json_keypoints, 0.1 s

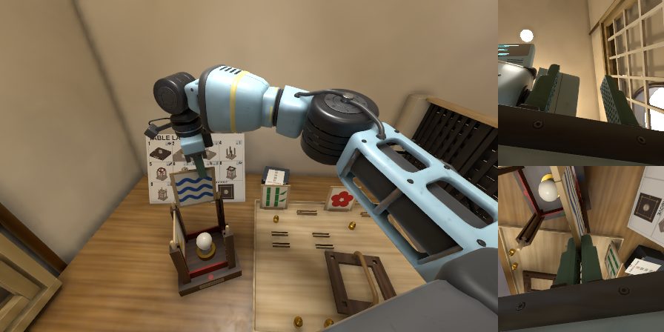R 527 -26 1154, 0 -9 -100, 100 1 0, 4. L 118 266 1051, 48 5 88, 4 100 -7, 52. Base. Camera 103 -26 1455, 78 -25 -57, -30 -95 0
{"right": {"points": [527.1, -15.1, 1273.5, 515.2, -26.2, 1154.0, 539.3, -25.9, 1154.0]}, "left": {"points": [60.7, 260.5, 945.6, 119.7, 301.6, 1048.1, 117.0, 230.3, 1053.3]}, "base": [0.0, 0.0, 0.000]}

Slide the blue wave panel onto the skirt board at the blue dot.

{"right": {"points": [526.6, -9.4, 1267.2, 517.1, -22.8, 1147.9, 537.1, -22.5, 1148.0]}, "base": [-0.1, 0.3, 0.000]}
